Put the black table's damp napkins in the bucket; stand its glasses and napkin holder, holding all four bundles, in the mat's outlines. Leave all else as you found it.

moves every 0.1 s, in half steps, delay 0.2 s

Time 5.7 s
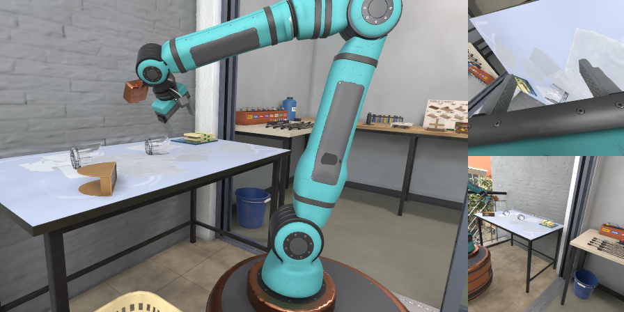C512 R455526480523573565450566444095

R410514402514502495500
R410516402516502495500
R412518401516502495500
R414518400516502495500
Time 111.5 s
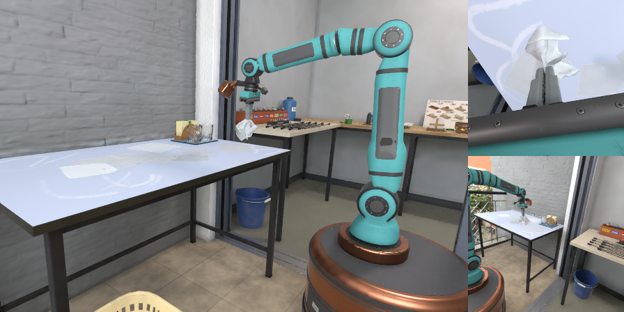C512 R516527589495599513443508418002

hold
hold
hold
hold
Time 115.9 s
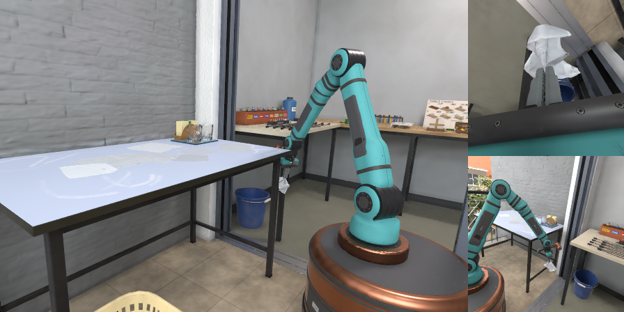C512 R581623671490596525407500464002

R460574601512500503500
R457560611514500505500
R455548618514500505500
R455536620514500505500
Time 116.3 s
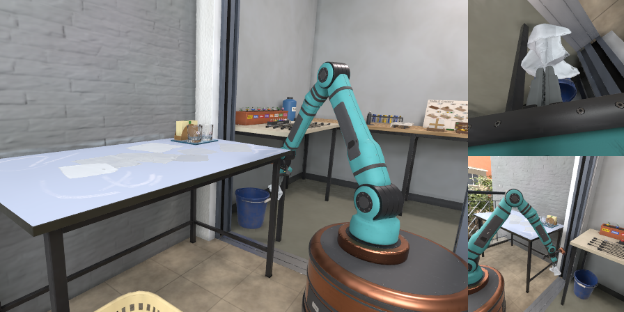C512 R575639688488594531407500464002

R453526624514500505500
R451518626515500507500
R451512628515502507500
R452510627515502507500
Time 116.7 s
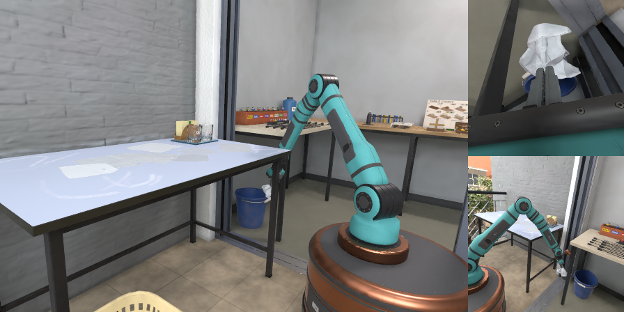C512 R567646709485592537407500464002

R452508627515500507500
R452506627515500507500
R451506628516500505500
R451508628515500504500
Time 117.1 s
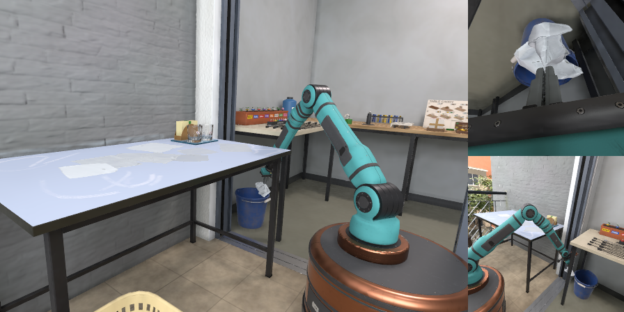C512 R558649732482588545407499464002

R452512627515500504500
R454524623514500505500
R455538618512500506500
R458560605
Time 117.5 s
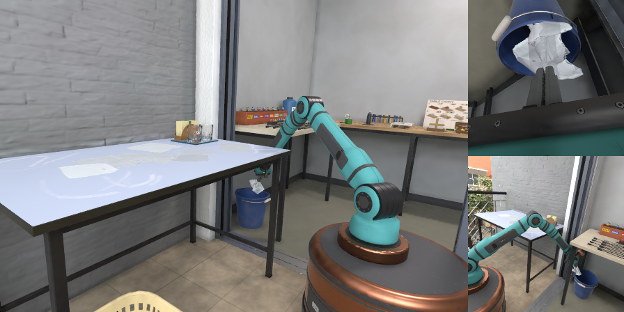C512 R549652754480584551407500464002

R463576594
R471594579
R474604569
R478610561500500500500
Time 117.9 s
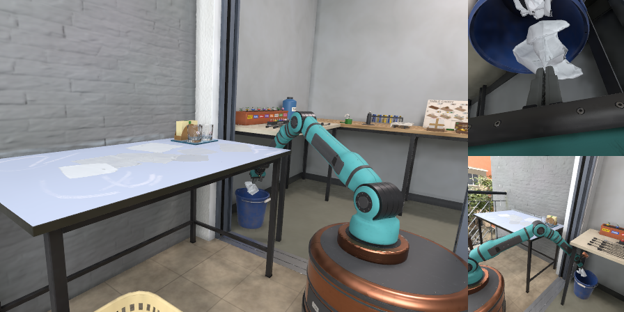C512 R542664773479581554407499464002

R479608555
R483590547499500498500
R486568535500500500540
R491536522500500500540
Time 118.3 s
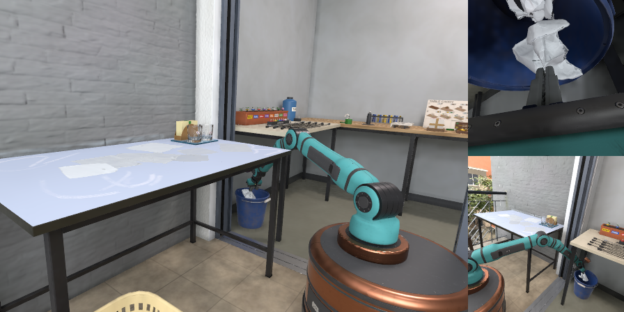C512 R538684784479582553407499464002

R496514508500500500540
R500498500502500499536
hold
hold
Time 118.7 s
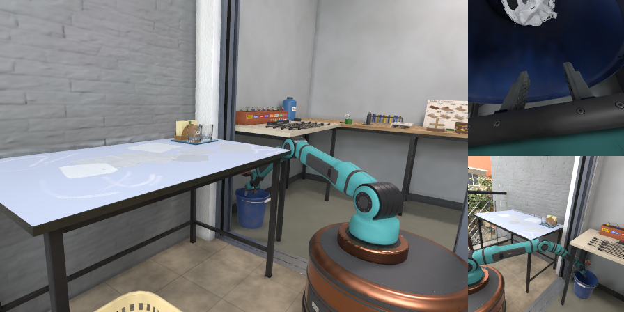C512 R536692788479582553407500464063

R500496500
hold
hold
hold
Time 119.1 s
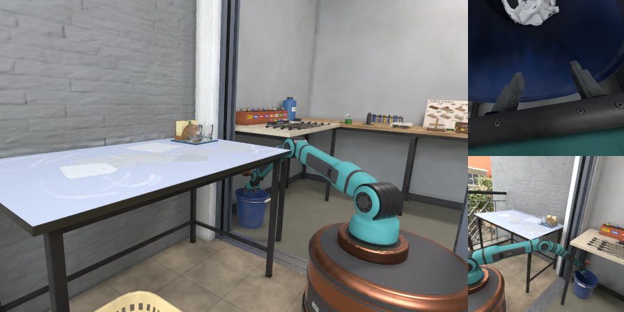C512 R536691788480582553407500464070

hold
hold
hold
R500494500
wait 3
R507474480
R515450459
R523418436498500501500
R529406424
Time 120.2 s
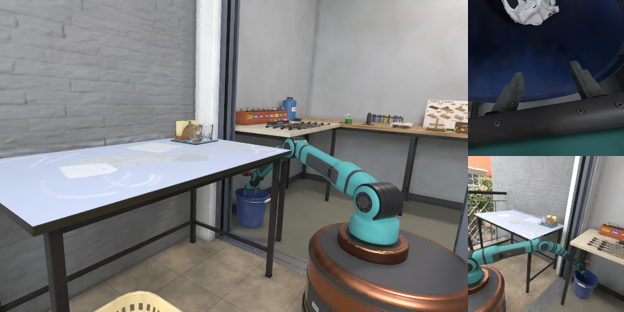C512 R537690786480582553407500464070

R533402413
R537402408497500500503
R538406403496500498500
R540412399493500498500
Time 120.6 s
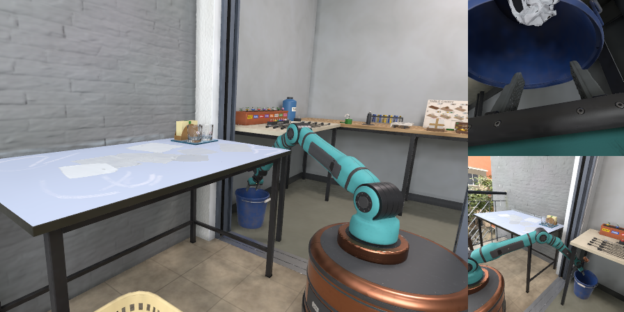C512 R541677775479582553407500464070

R542422392492500496500
R543430386489500496506
R547440381489500496500
R545444380488500497504
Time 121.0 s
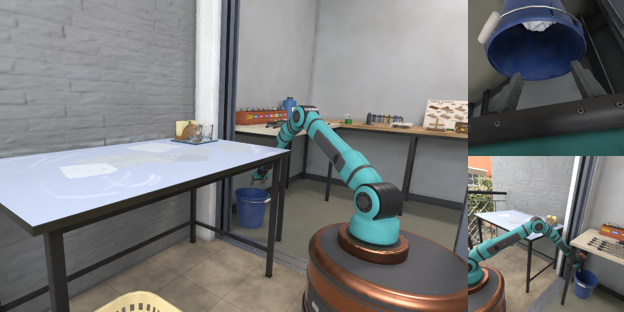C512 R548661758480583551407500464073

R547448378486500495500
R547446378486500495504
R547446376486500495500
R547446376488500494504
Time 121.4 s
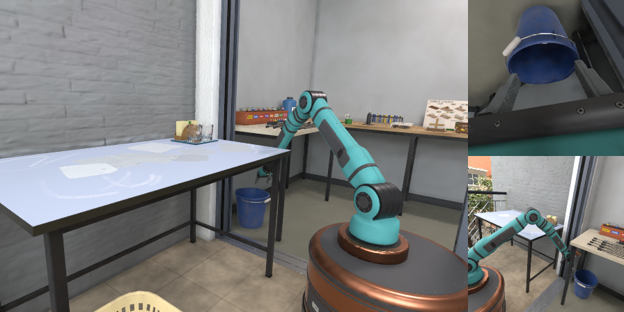C512 R556651737482587546407499464083

R547448378488500494500
R547448378489500496503
R547448378488500497500
R546446377488500497504
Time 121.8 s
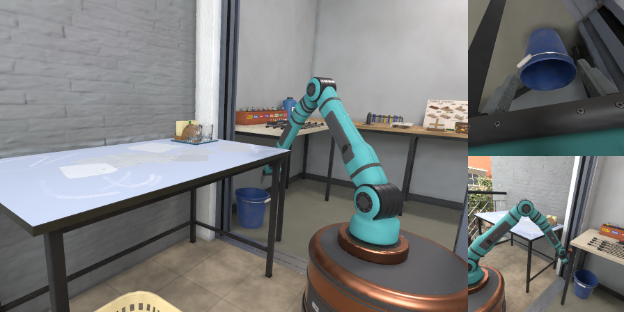C512 R564642715484590540407500464091

R545448380486500495500
R543450384486500495500
R538456400489500496500
R532466422492500496500
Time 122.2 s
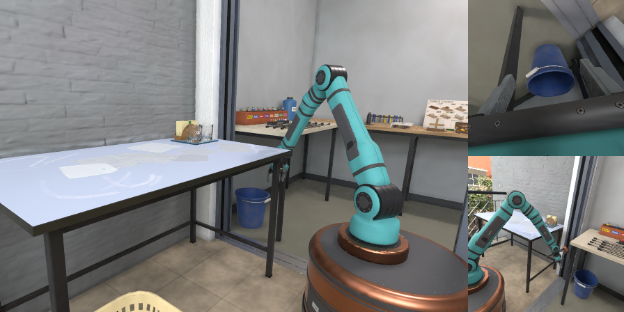C512 R572634694486593534407500464098

R520478453
R509490478497500500503
hold
hold
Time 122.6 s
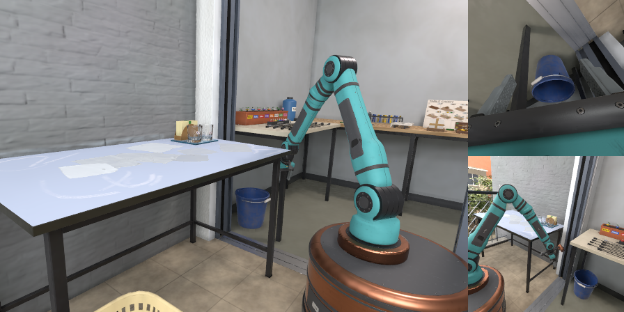C512 R578628679488595530407500464098

hold
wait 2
R507474482499500498500
R513450463496500498500
R520418443493500498500
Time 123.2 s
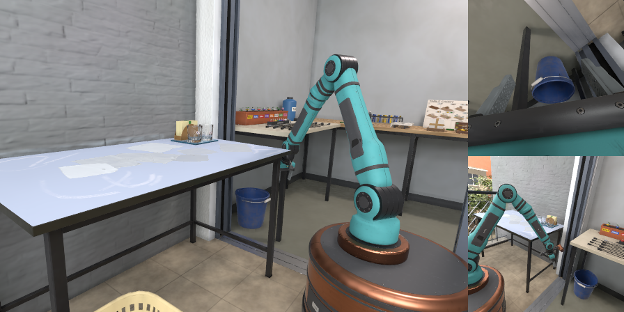C512 R578627679488595529407499464101

R526400434493500498500
R526388434492500496500
R525380439
R519376449495500496500
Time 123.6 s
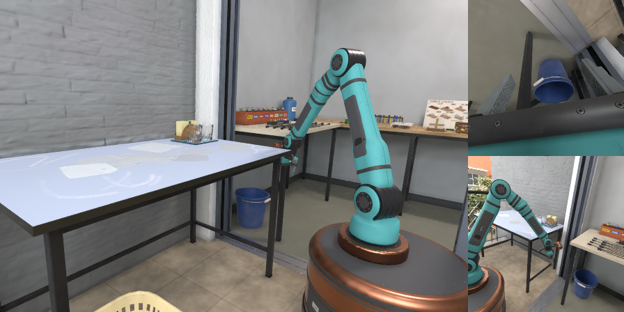C512 R581616671489596526407499464101

R515372457
R511368467
R510366473497500500500
R508364477
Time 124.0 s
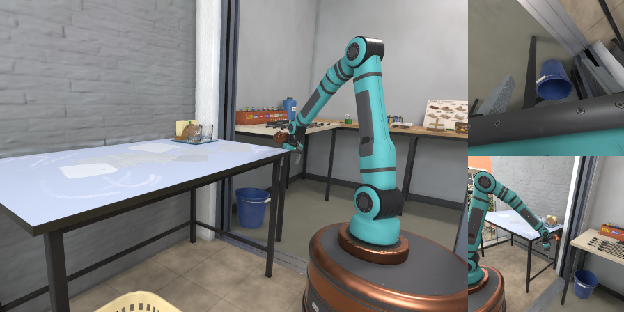C512 R585595661491597523407500464101

R505364479
R495368474
R482372466500498500500
R463382453500496500500
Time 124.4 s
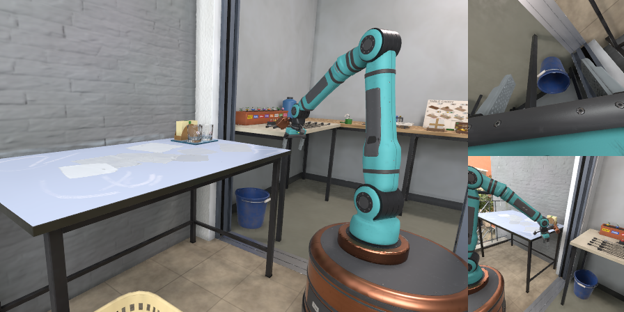C512 R586571657491597522407500464101

R444394442500494500500
R427418432500492500500
R413442425500488500500
R400466422500488500500
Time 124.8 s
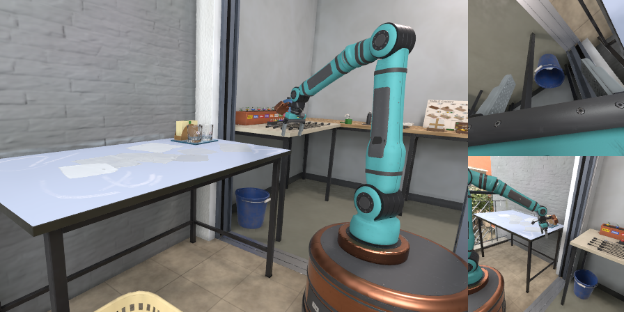C512 R581550650491597522408500462101

R393484420498488501500
R391496419497488500500
R391502419498486501500
R389506420498486501500
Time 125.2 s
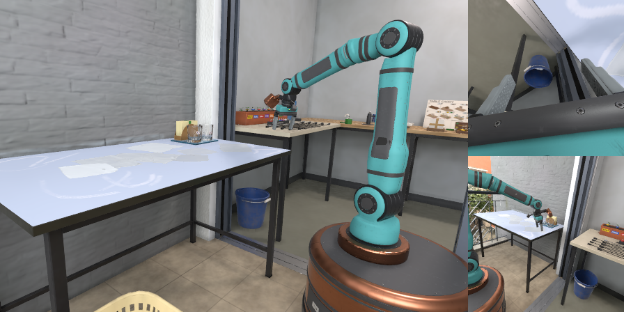C512 R564543637490597522410501456101

R389508420498486501500
R387508421498488501500
R389508423498488501500
R390508422500488503500
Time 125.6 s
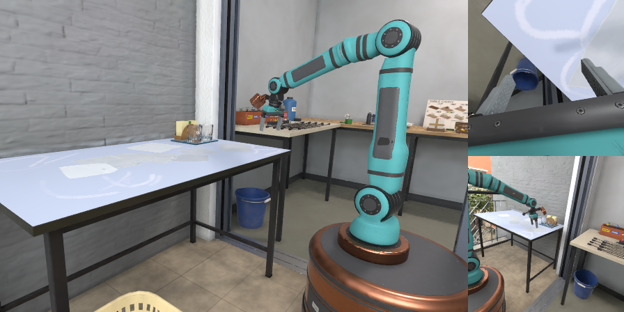C512 R545543623489597520414501448101

R389508420498486501503
R389506420498486501500
R387508421498486501500
R389508423500488503500
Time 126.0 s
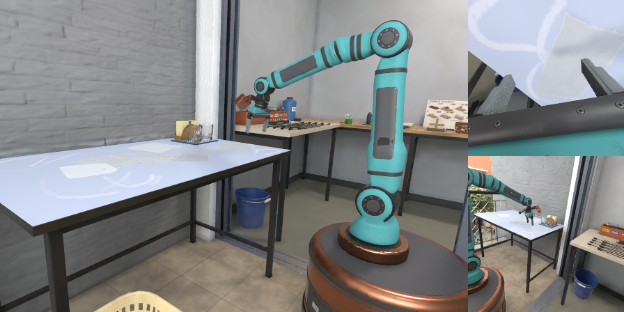C512 R525545609487597519418500442104

R390508422500488503500
R389508420498488501500
R389508420498488501500
R387508421498486501500
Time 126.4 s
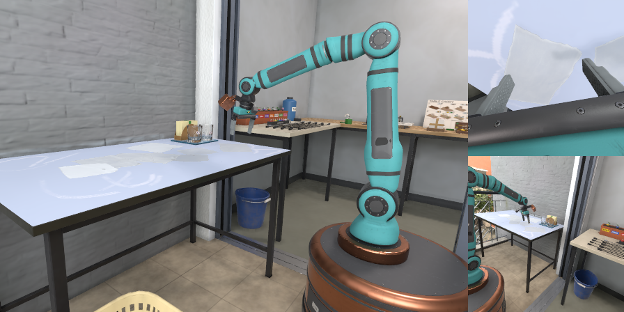C512 R506546595486597518423500436104

R389508423500486503500
R389508423500486503500
R389508423500488503500
R390508422498488501500
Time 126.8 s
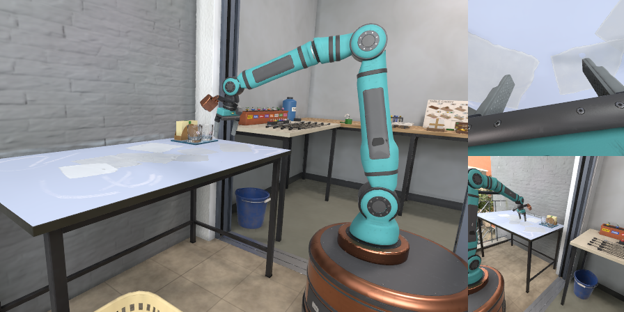C512 R486548581484597516429500430104

R391508424498488501500
R391508424498488501500
R391506424500488503500
R390506422500486503500
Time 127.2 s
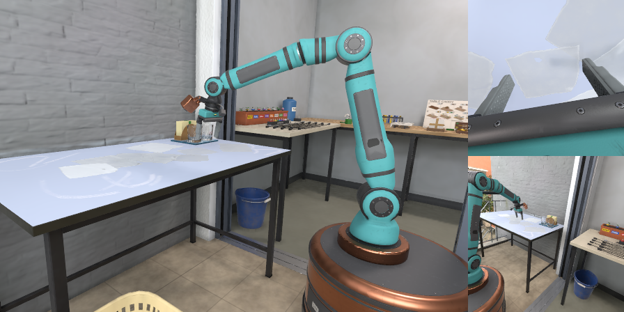C512 R466549567483597515434500425104

R391506424501486502503
R391506424501486502500
R391506424500488503500
R391506424500488503500
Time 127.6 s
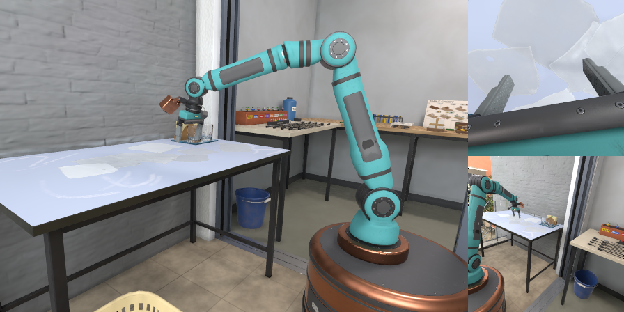C512 R447551553481597514441500420107

R391506424500488503500
R391506424500486503500
R393504422500488503500
R394504424498488501500
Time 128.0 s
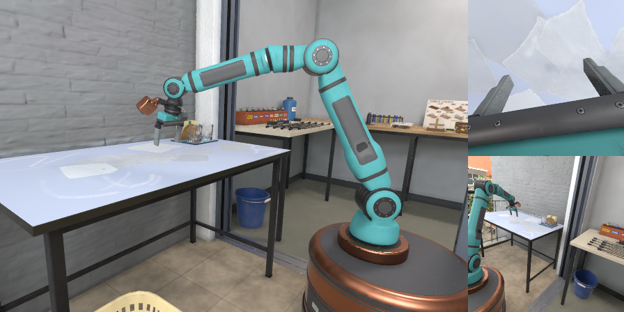C512 R427552540480597513447500415107

R393504422501488502500
R391506424501486502500
R391504424500486503500
R397504427500488503500
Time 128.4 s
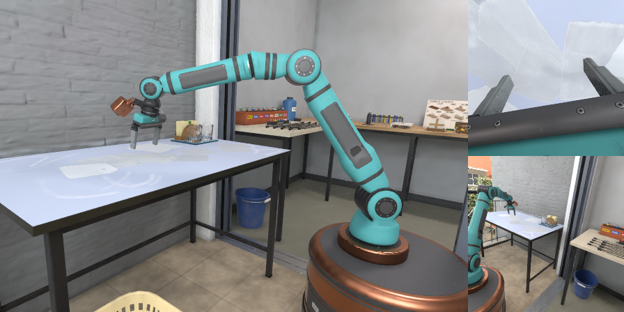C512 R408554526479597511453500411107

R403504432500490503500
R415504439501490502500
R432502451500492503500
R459500468
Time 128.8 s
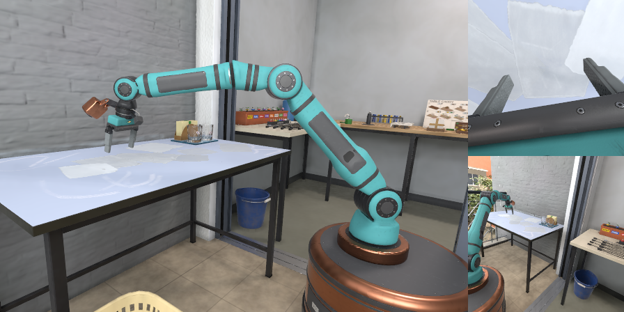C512 R389555512477597510460500408107

R482496486
hold
R501496502500500500500
hold
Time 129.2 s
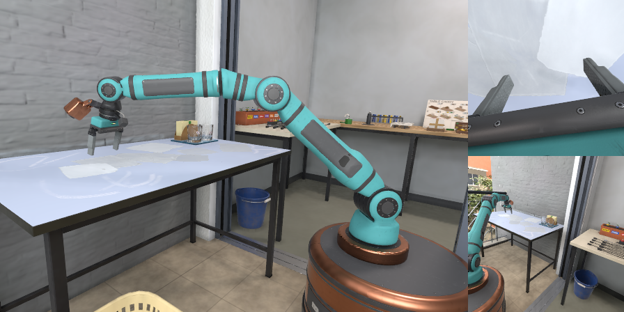C512 R379556506476597509464500407107

hold
R504516502
R506534501
R506550501500498500500
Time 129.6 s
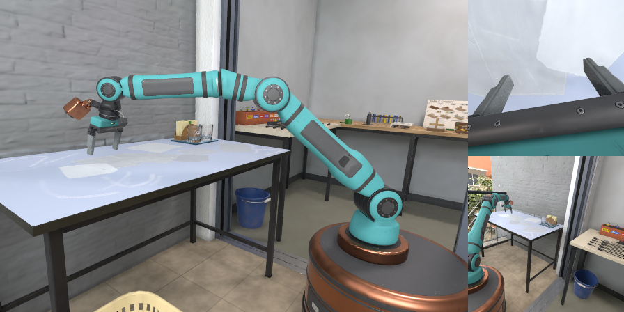C512 R379556506476597509464500407107

R504548499
R504540499
R503530500
R503518500
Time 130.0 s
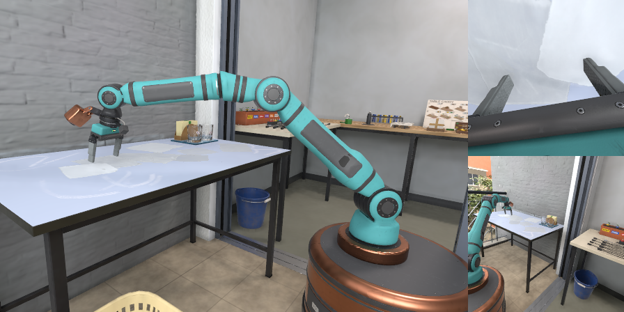C512 R379563506476597509465500406107

hold
hold
R503502500502500499460
R503502500502500499460
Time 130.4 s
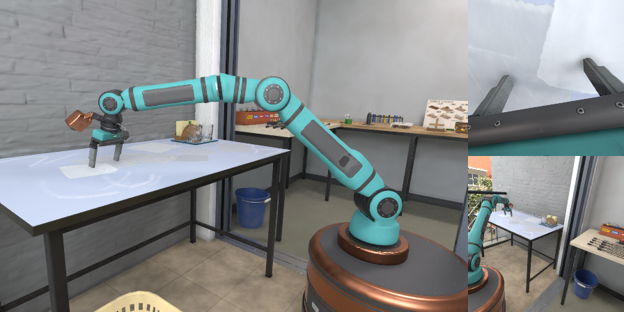C512 R380567505476597509465500406107

R503502500500500500460
R502502503500500500460
R502502503500500500460
R501502502502500499490
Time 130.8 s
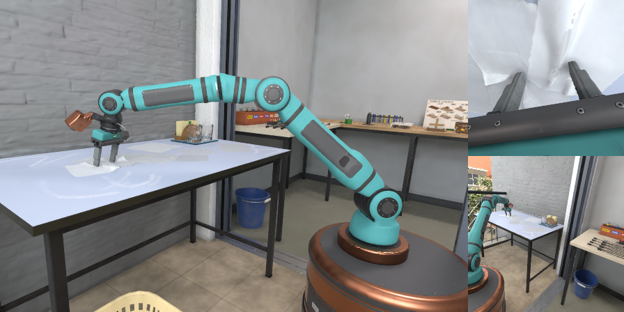C512 R380567505476597509465500406059

R502502499500500500490
R503502500500500500490
R503502500500500500490
R501502502500500500493
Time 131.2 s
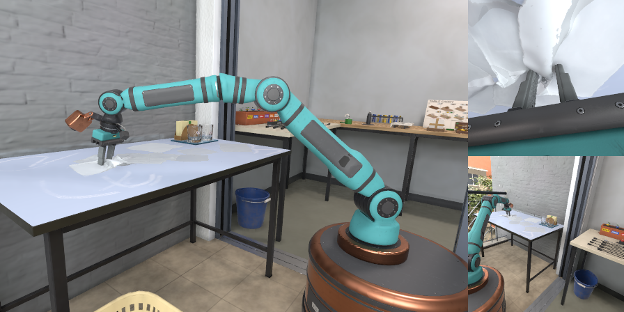C512 R380567506476597509465500406020

R501502502500500500495
hold
hold
hold
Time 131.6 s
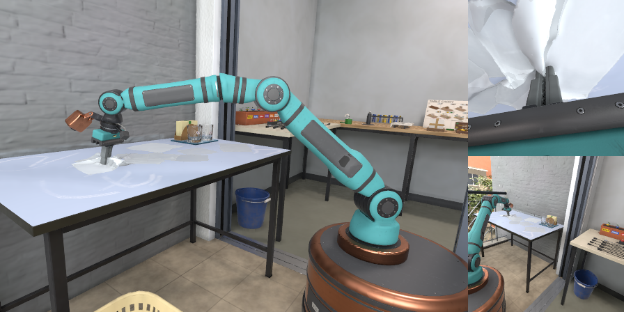C512 R380567506476597509465500406002

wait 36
R503498500
R503490500
R505468504
R512436509
R519402513
R525380517
R529370519
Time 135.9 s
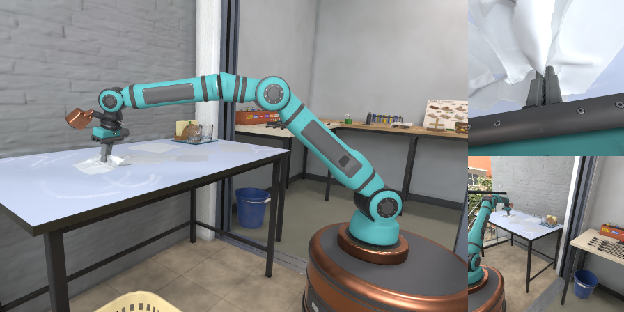C512 R380563506476597509465500406002

R530366520
R536370525500502500500
R548376534500504500500
R566396549500506500500
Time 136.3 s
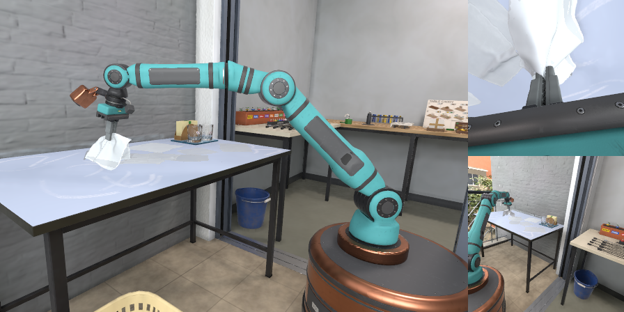C512 R384542509476597509465500406002

R586422563500508500500
R600450575499510498500
R608474579499512498500
R609488581499514498500
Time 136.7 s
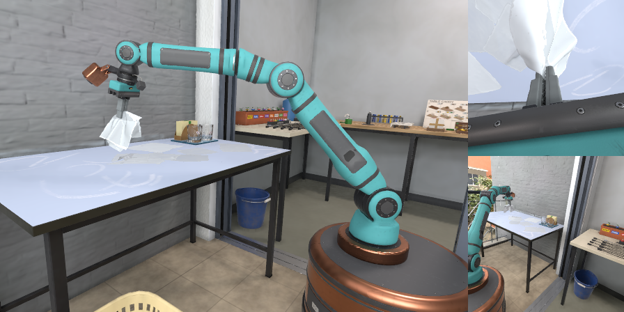C512 R394523517476597510462500408002

R611496583499514498500
R611496583499514498500
R612496584500512497500
R611496583502512499500
